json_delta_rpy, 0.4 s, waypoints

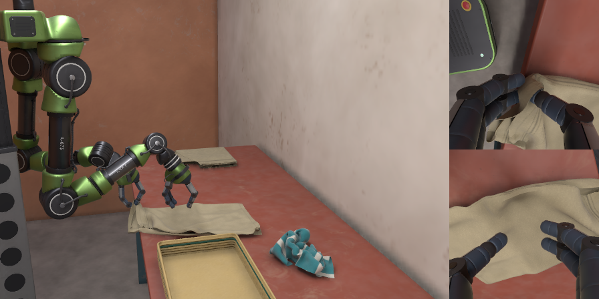R 417 -266 913, 14 12 -98, -66 75 0, 40, tips 0 -29 145, 12 28 147, -12 28 147. L 345 -23 844, 15 -11 -98, 97 -19 17, 0, tips 0 5 142, 12 -8 145, -12 -8 145. Base. Camera -295 -1588 1539, 54 80 -28, 83 -56 0

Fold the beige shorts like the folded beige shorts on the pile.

{"right": {"position": {"x": -46.3, "y": 45.5, "z": -10.0}, "rotation": {"roll": -1.6, "pitch": -0.1, "yaw": 10.7}, "thumb": {"thumb_x": 0.0, "thumb_y": 0.4, "thumb_z": -0.1}, "index": {"index_x": 0.0, "index_y": 0.1, "index_z": -0.1}, "middle": {"middle_x": 0.0, "middle_y": -0.3, "middle_z": -0.1}}, "left": {"position": {"x": -0.1, "y": 0.0, "z": 0.1}, "thumb": {"thumb_x": 0.0, "thumb_y": -14.1, "thumb_z": -7.5}, "index": {"index_x": 0.0, "index_y": 12.7, "index_z": -6.0}, "middle": {"middle_x": 0.0, "middle_y": 13.6, "middle_z": -6.3}}, "base": {"forward": 0.0, "left": 0.1, "turn_left": 0.0}}
